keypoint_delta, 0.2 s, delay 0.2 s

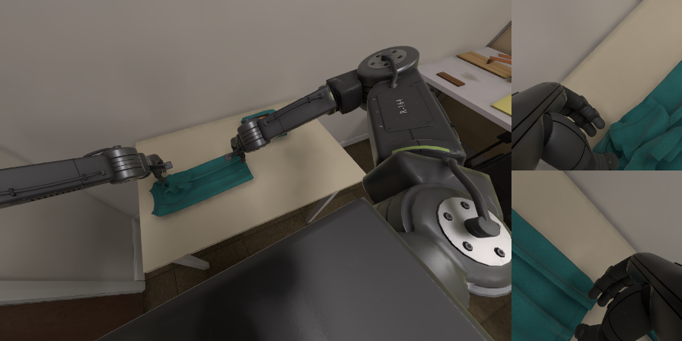R -57 502 381, 3 100 -5, -48 5 88, 29, tips 13 18 104, 18 60 105, 3 60 105, -10 60 102, -23 61 92. L -311 498 301, 2 100 -5, 36 -6 -93, 28, tips 13 -19 105, 17 -60 105, 3 -60 105, -11 -60 102, -23 -62 91. Base. Camera 600, 0 84 54, 100 0 0

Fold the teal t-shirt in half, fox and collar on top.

R499499499500501500500501500t500500500i500501500m500501500r500500499l500499500 L499500499t500500500i500501500m500499500r500500500l500500500 B502496500
